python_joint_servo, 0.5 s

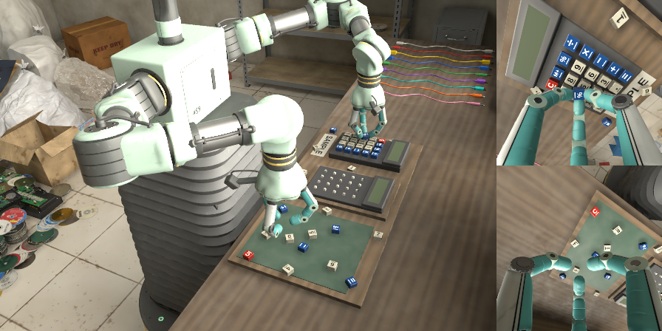R joints 115 53 -107 105 -110 108 104, 474 -299 139, 0 0 -100, -1 100 0, 26, tips 0 -21 133, 18 10 133, -18 10 133. L joints 104 43 -106 105 -112 97 -90, 489 221 67, 0 0 -100, -50 -87 0, 12, tips 0 17 146, 16 -9 146, -6 -4 146. Torso joints 317. Base. Camera 769 -891 744, -43 70 -57, 88 47 -8
right.servo_j([2.003, 0.924, -1.874, 1.826, -1.917, 1.880, 1.822])
right.gripper.move(0.026)
right.move_thumb(0.000, -0.021, 0.133)
right.move_index(0.018, 0.010, 0.133)
right.move_middle(-0.018, 0.010, 0.133)
left.servo_j([1.819, 0.749, -1.856, 1.834, -1.946, 1.699, -1.564])
left.gripper.move(0.012)
left.move_thumb(0.000, 0.017, 0.146)
left.move_index(0.016, -0.009, 0.146)
left.move_middle(-0.006, -0.004, 0.146)
torso.move(0.317)
base.move(0.000, 0.000, 0.000)

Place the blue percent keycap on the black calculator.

right.servo_j([2.003, 0.925, -1.874, 1.828, -1.916, 1.880, 1.822])
right.move_index(0.018, 0.011, 0.132)
right.move_middle(-0.018, 0.011, 0.132)
left.servo_j([1.714, 0.517, -1.697, 1.711, -2.025, 1.802, -0.418])
left.gripper.move(0.000)
left.move_thumb(0.000, 0.012, 0.144)
left.move_index(0.010, -0.004, 0.143)
left.move_middle(-0.001, -0.001, 0.143)
